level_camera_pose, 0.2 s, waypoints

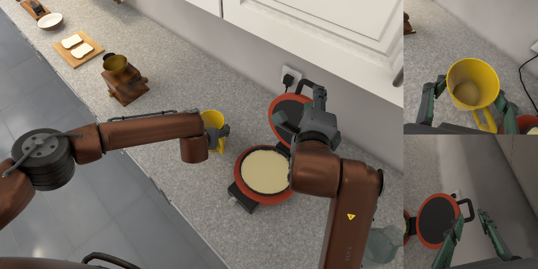R 216 521 443, 29 33 90, 27 -93 25, 41. L -62 783 574, 13 66 74, 98 0 -18, 100. Camera 882, -10 82 57, 99 12 0
R554630361529533590527407525041 L485696394513566574598500482100

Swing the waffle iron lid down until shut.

L485696394513566574598500482090
